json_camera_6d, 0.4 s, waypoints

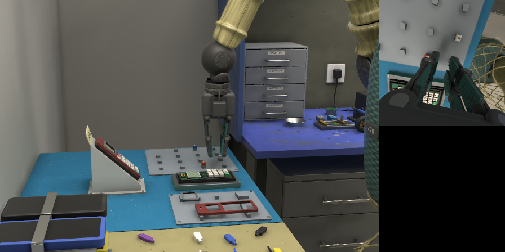R 70 55 1349, -1 96 27, 100 -1 4, 21. Camera 440, 0 -97 -25
{"arm": {"position": [0.070, 0.055, 1.349], "rotation": [-0.044, -0.267, 0.963, 0.999, -0.007, 0.044], "gripper": 0.021}}

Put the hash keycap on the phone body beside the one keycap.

{"arm": {"position": [0.093, 0.047, 1.385], "rotation": [0.726, -0.209, 0.655, 0.687, 0.176, -0.705], "gripper": 0.021}}
